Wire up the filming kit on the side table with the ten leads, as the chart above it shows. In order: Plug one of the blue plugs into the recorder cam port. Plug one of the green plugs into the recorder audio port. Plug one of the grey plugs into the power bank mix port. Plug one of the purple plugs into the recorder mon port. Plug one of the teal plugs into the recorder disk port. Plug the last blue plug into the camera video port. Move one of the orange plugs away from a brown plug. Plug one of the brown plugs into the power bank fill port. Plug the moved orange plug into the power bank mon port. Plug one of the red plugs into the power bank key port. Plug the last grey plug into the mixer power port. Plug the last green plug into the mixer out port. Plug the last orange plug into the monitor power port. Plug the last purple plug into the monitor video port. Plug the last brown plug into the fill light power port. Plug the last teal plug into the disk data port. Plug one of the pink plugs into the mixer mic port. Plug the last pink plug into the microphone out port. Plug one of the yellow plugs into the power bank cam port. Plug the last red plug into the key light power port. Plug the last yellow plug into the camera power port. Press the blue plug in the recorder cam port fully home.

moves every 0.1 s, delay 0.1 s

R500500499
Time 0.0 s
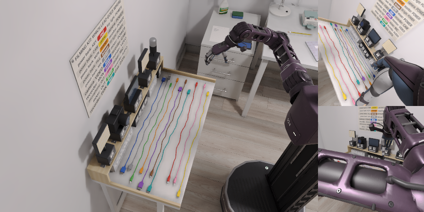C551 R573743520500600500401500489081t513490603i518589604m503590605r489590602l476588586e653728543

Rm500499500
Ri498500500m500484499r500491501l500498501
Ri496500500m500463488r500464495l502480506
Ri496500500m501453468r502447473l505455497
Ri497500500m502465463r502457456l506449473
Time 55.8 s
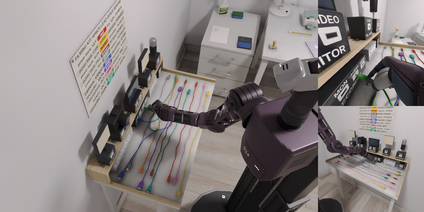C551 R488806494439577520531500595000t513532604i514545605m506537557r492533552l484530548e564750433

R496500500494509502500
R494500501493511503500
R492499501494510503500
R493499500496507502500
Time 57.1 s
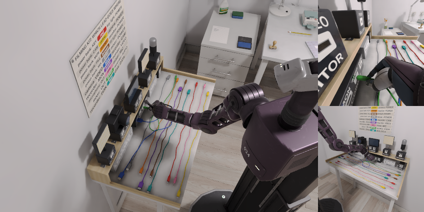C551 R486806494440577522551514585000t510533603i514545605m506537557r492533552l484530548e555749431

R494497500
hold
hold
R496498499t504487502i499511500m500500505r500501503l499502501
R498499499t505485502i499515500
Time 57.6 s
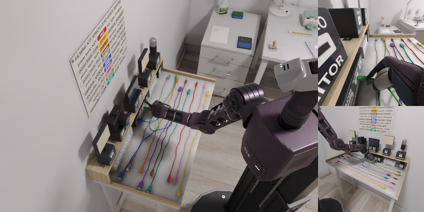C551 R486806494441578523554516583000t509534603i514545605m506537557r492533552l484531548e554749430

R500499498t506483502i499516499
R504500497500500499500t504490501i499508500r500500502l500500501
R506497497t499500500i500499500l500500501
R507493497t498504500i500496501
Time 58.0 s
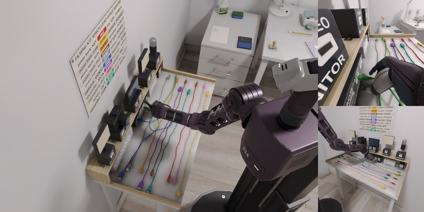C551 R486806494441577523554516583018t515518605i512561605m506537562r492534555l482532549e555749430

R510487496l500501501
R512480493500498500500
R514473484501490500500e536506499
R512471473501481500500e545505501
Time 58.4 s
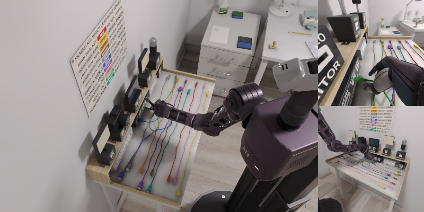C551 R490800492441578522552516584012t513522605i513557606m506537562r492534556l482533550e565751429

R502480463502473500500e542501504
R490492458502468500500e532497508
R484499457503465500500e525493515
R484500459503465501500e521490522
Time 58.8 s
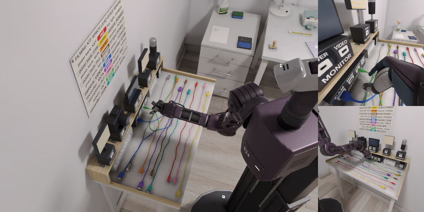C551 R490793476437577500516513598012t513522605i513557606m506537562r492534556l482533550e579751431

R485500462502465501500
R485500463502465501500
R484502464502464502500
R484504463502465502500
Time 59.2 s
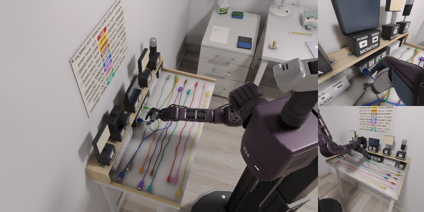C551 R484793460442577473468509594012t513522605i513557606m506537562r492534556l482533550e583745443

R484507462501465502500
R483510460501464502500
R482515458501464502500
R481519457501467502500
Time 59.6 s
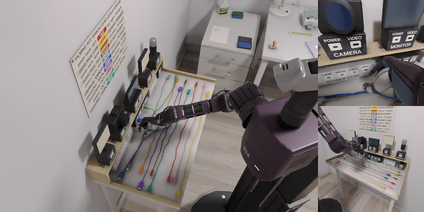C551 R478797443460576450427506568012t513522605i513557606m506537562r492534556l482533550e572736457

R482519461501474502500
R484516467501483501500
R488511476501491501500
R493505485
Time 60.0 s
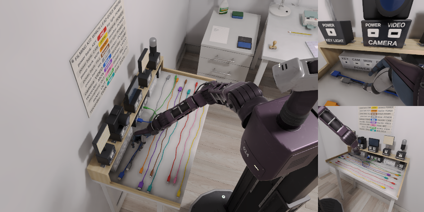C551 R472804427476576440409504541012t513522605i513557606m506537562r492534556l482533550e556732457

R498501493500499500500
hold
hold
hold
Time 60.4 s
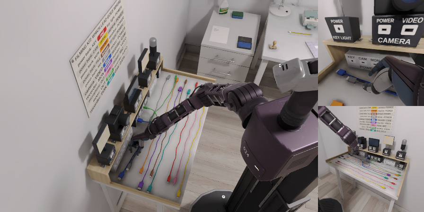C551 R471805425477576440408504540012t513522605i513557606m506537562r492534556l482533550e555733456

R500500499
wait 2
R497500492
R493502484
R489503474500499500500
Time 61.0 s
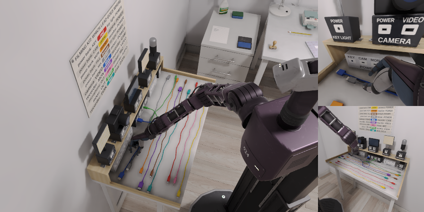C551 R470805423477576440408504540012t513522605i513557606m506537562r492534556l482533550e554734454

R487505469501498500500
R489509474
R493512484
R497512493
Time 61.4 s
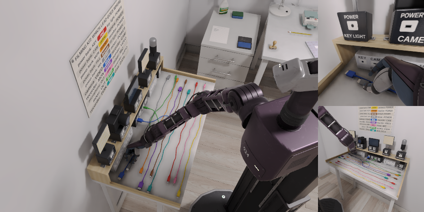C551 R465808413478577440408503538012t513522605i513557606m506537562r492534556l482533550e550739447

R500509497
R502505498
R504502498
R508500496
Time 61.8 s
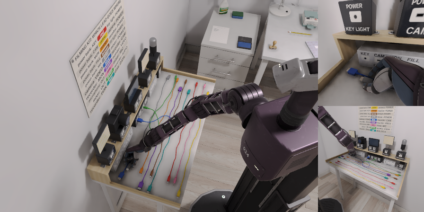C551 R465812412478577440408503538012t513522605i513557606m506537562r492534556l482533550e549740445

R511499495
R512499494
R511500495
R508500496
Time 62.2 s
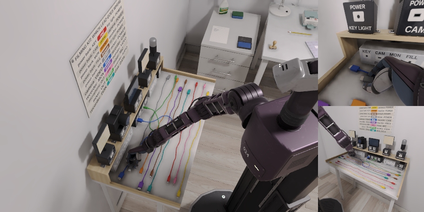C551 R469812410478577440408503538012t513522605i513557606m506537562r492534556l482533550e555742445

R505500497
R503500498
hold
hold
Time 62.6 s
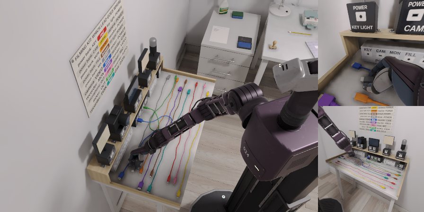C551 R471812410478577440408503538012t513522605i513557606m506537562r492534556l482533550e556742444

hold
hold
R499499499500497500500
R498500500500493500500
R497500502500489500500
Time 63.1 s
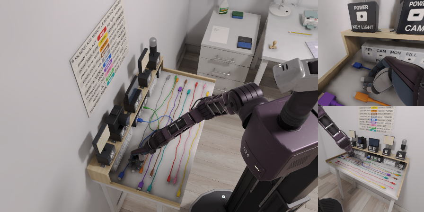C551 R471812409480577439406503534012t513522605i513557606m506537562r492534556l482533550e553740446

R497501504500486500500
R497501505500486499500
R498502505500489499500
R500503502500493499500
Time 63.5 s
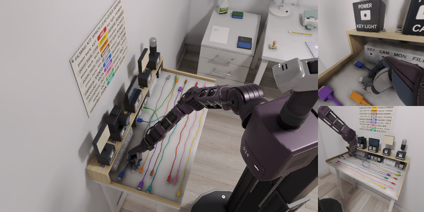C551 R470813411491576436402503519012t513522605i513557606m506537562r492534556l482533550e541732450

R502504500500496500500
R502503499
hold
hold
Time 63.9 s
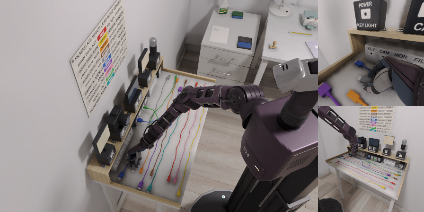C551 R470813412493576435401503514012t513522605i513556606m506537562r492534556l482533550e536729449

Rt500505500i500495500
hold
Rt500506500i500494500
Rt500506500i500493500
R503503497501499499500t500506499i500492499
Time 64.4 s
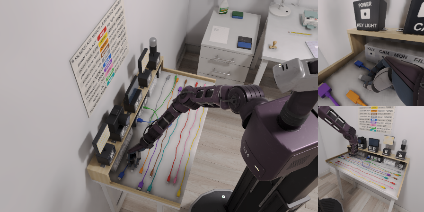C551 R469813412493576435401503514006t513527605i513554606m506537562r492534556l482533550e536729449

R503503497t501506498i501491497
Rt502515494i503482493m500500498r499500498l500500498
Rt502524489i504475488m500500497
Rt503526489i504475488r500500497l501500498
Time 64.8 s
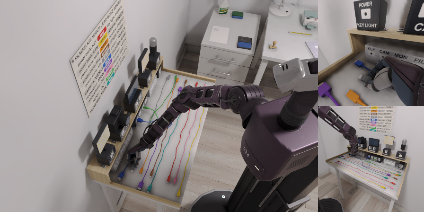C551 R469813412494576436401503513003t513528605i514551606m506537561r492534555l482533549e536729449

Rt502526489i503475488m500500497l501500498
Rt503525489r500500498
Rm500500497r500500498l500500498
hold
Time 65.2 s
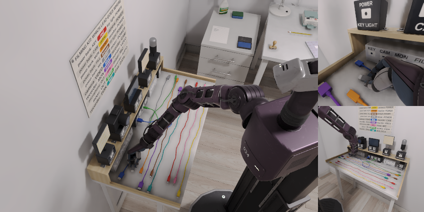C551 R470813412494576436401503513003t513529604i514551606m506537556r492534552l482533546e536729449

Rm500500497r500500498l500500498
hold
Rm500500498r500500498l500501498
hold
hold
Ri503479491m500501499r500501499l501498501
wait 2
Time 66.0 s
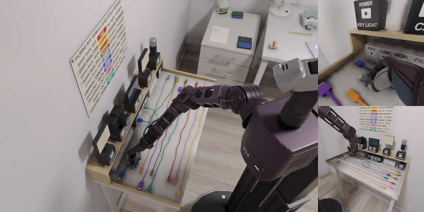C551 R470813411494576436401503513003t513529604i514551606m506538553r492534549l482533545e536729449

hold
hold
Ri503483494
hold
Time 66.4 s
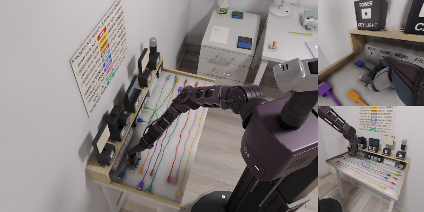C551 R470813412494576436401503513003t513529604i514551606m506538553r492534548l483532545e536729449

hold
hold
hold
R501498498
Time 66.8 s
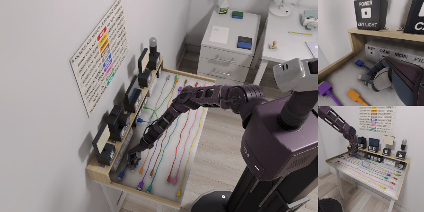C551 R470814412494576436401504513002t513531604i516553607m506538553r492534548l483532545e536729449

R501493498500501500500
R503487502500505500500
R506484506500509500500
R507485510500514500500
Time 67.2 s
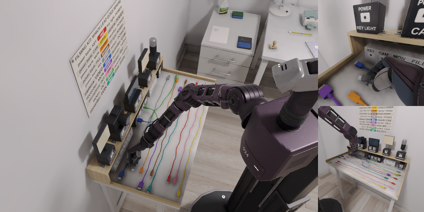C551 R470810413490576436402504519001t511533603i516554607m506538553r492534548l483532545e542729454

R508489512500517500500e549524500
R508492515500520501500e550527490
R507492517500525501500
R507493519500530501500
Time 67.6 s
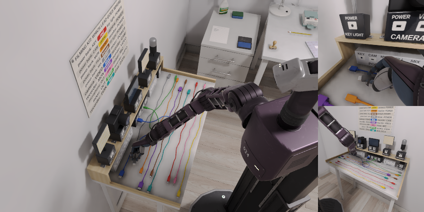C551 R473806418473576441411504545001t511533603i517554607m506538553r492534548l483532545e562740450

R508494520500533500500
R509494519501534500500
R508494516500534501500
R507495515500533501500e510518437
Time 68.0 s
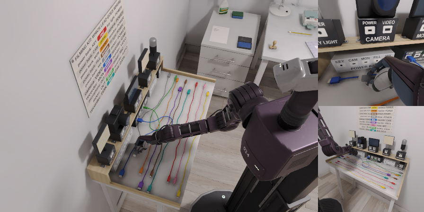C551 R476803428450576459440504580001t511533603i517554607m506538553r492534548l483532545e577752427

R507496514500533500500e501511450
R506495513500533500500e495507462
R505494514500533501500e490504474
R505494514500533501500e486502485
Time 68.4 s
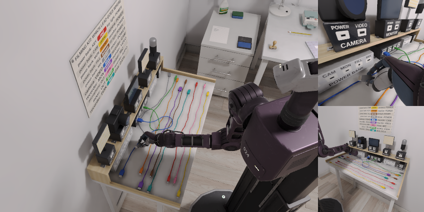C551 R479802436438577485482504598001t511533603i517554607m506538553r492534548l483532545e577756411

R503494517501532501500e481500496
R501495519501531501500e476499504
R495501519500524501500e472498510
R489508516500515500500e471497508
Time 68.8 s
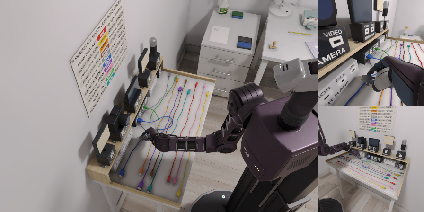C551 R480801445436576513524504597001t511533603i517554607m506538553r492534548l483532545e569755412

R488509510500507500500e477497504
R491507504
R495503500
hold
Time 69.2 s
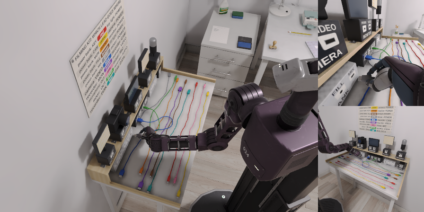C551 R476804448437576517530504595001t511533603i517554607m506538553r492534548l483532545e562754413

hold
hold
hold
R498500499499505500500
R495500498498510500500
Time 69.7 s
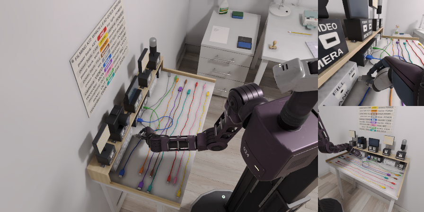C551 R476804448437576517530504595001t511533603i517554607m506538553r492534548l483532545e562754413

R492500497497517501500
R491500498496521501500
R491500498496518501500
R493500499498513501500
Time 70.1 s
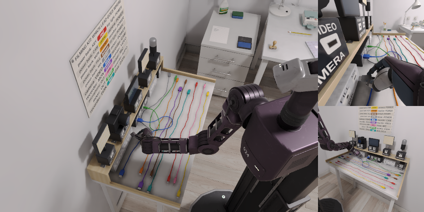C551 R473804448442577528554510584001t510533603i517554607m506538553r492534548l483532545e550752407

R494500501499507501500
R494499502
R494499502
R494499501
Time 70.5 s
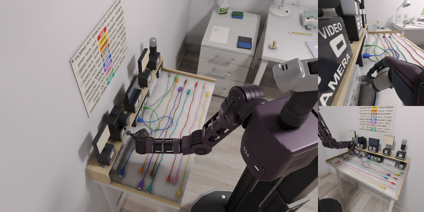C551 R470804448444577531559511580000t510534603i517555607m506538553r492534548l483532545e545750406

hold
hold
hold
R500500499
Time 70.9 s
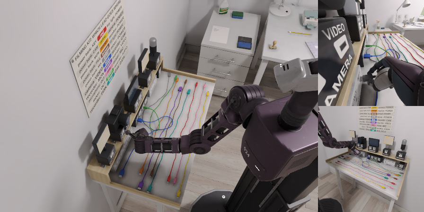C551 R470804449444577531559511580000t509537602i517557607m506538553r492534548l483532545e544750406

R502500498
R504500497
R505500497
R506499497
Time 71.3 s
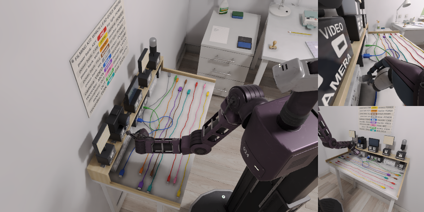C551 R471804448444577531559511580000t509536602i517557607m506538553r492534548l483532545e545750406

R507499497
R507499498
R506499498
R505498497
